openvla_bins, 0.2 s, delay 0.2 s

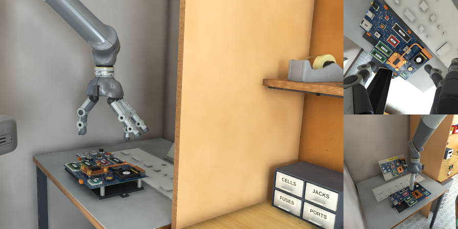R -214 53 1116, -3 98 19, 96 8 -26, 130, tips 0 -79 175, 30 125 157, 0 75 178, -30 122 160. Base. Camera 437, 4 -98 -18

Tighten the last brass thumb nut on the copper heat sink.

124 125 139 128 128 128 218 128 128 128 128 128 128 128 128 128 128 128 128 128 128 128
